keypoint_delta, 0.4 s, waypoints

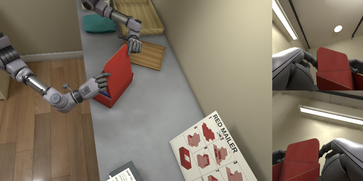R -50 777 618, 72 34 61, 43 -90 -1, 36, tips 16 12 125, 24 83 126, 5 44 74, -11 40 66, -27 37 60. L 57 778 799, -18 34 -92, -21 90 37, 36, tips 17 -12 125, 24 -82 126, 5 -44 74, -11 -40 66, -27 -38 60. Base. Camera 986, 10 80 59, 99 -12 0

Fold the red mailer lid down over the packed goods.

R495507505505493498499500499t500499500i500498500m500500500r500500500l500500500 L494506503502502499502492498t498501499i500500500m500500500r500500500l500500500 B500500500
